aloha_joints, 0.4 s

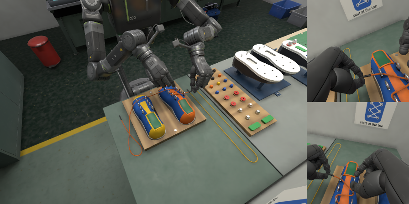R joints 47 19 -29 114 22 -84 59, 564 -69 158, 27 46 -84, 96 -18 20, 4, tips 15 33 124, 16 60 125, 6 44 74, -10 40 66, -21 39 60. L joints 62 24 -57 100 24 -69 66, 604 24 107, 26 -33 -91, -96 -2 -27, 0, tips 15 -37 124, 17 -53 126, 6 -43 68, -10 -41 61, -21 -40 55. Torso joints 237. Base. Camera 927 -317 604, -56 24 -80, 45 89 -4
[1.083, 0.424, -0.989, 1.740, 0.412, -1.197, 1.160, 0.00, 0.015, -0.037, 0.124, 0.017, -0.053, 0.126, 0.006, -0.043, 0.068, -0.010, -0.041, 0.061, -0.021, -0.040, 0.055, 0.820, 0.327, -0.514, 1.983, 0.378, -1.465, 1.038, 0.04, 0.015, 0.033, 0.124, 0.016, 0.060, 0.125, 0.006, 0.044, 0.074, -0.010, 0.040, 0.066, -0.021, 0.039, 0.060, 0.237, 0.000, 0.000, 0.000]

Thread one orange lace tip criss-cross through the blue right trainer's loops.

[1.245, 0.457, -1.056, 1.654, 0.594, -1.245, 0.889, 0.00, 0.016, -0.043, 0.123, 0.017, -0.048, 0.124, 0.006, -0.043, 0.068, -0.010, -0.041, 0.061, -0.021, -0.040, 0.055, 0.823, 0.333, -0.507, 1.998, 0.390, -1.483, 1.038, 0.05, 0.015, 0.033, 0.124, 0.015, 0.060, 0.125, 0.006, 0.044, 0.074, -0.010, 0.041, 0.065, -0.021, 0.039, 0.060, 0.237, 0.000, 0.000, 0.000]
